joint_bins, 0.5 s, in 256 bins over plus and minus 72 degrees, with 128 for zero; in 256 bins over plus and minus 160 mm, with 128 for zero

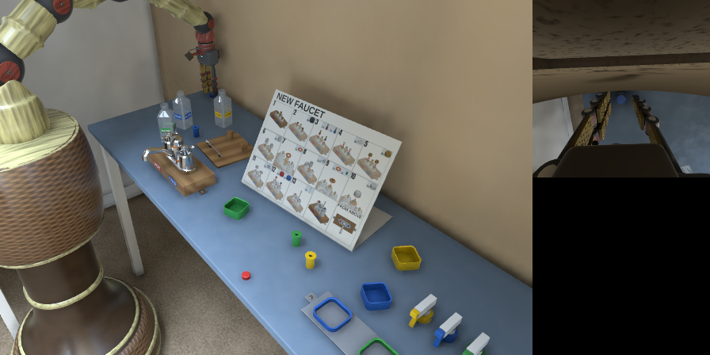R joints -16 58 20 48 -1 53 18, 797 210 34, 4 0 -100, -3 -100 0, 42. Torso joints 279. Base. Camera -114 -1239 809, 52 62 -59, 77 -64 0

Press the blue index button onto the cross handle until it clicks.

128 129 128 128 127 127 128 60 128 128 128 128
